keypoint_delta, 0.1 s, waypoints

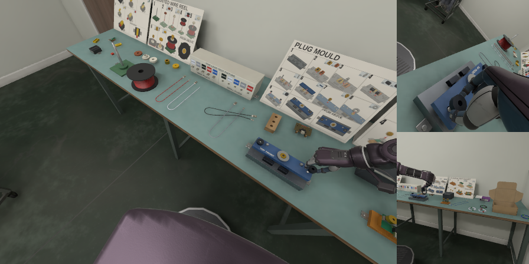R 397 510 183, 0 100 0, -92 0 40, 12, tips 13 22 104, 14 56 105, 5 38 52, -9 36 47, -18 35 43. Base. Camera 601, 0 83 55, 100 0 0

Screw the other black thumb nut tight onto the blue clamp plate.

R503504497486500509507499499t501513496i501487496m500500500r500500500l501499501 B500500500
